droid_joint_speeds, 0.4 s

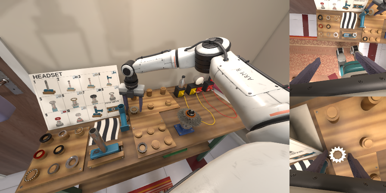R joints 104 26 -118 78 107 -72 82, 545 -172 34, 0 0 -100, -59 -81 0, 73. L joints 153 36 -104 101 -36 105 -114, 304 153 385, 0 0 -100, 0 -100 0, 128. Torso joints 307. Base. Camera 146 -39 475, 68 -35 -64, -46 -89 0

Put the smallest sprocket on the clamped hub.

[0.00, 0.00, 0.00, 0.00, 0.00, 0.00, 0.00, 0.59, 0.00, 0.00, 0.00, 0.00, 0.00, 0.00, 0.00, 0.00, 0.000, 0.000, 0.000, 0.000]
